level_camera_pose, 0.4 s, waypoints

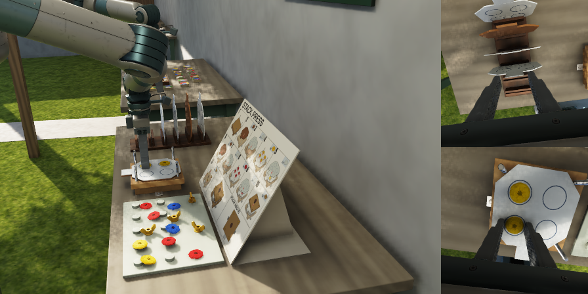R -254 537 1217, 0 100 0, 21 0 -98, 40. L -236 368 1527, 9 100 2, 21 0 -98, 52. Base. Camera 596, -1 37 93, 100 2 0
R437634554500600500521500402040 L441592632509600502521500402052 B500500500

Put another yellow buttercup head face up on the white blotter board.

R437624552500600500521500402040
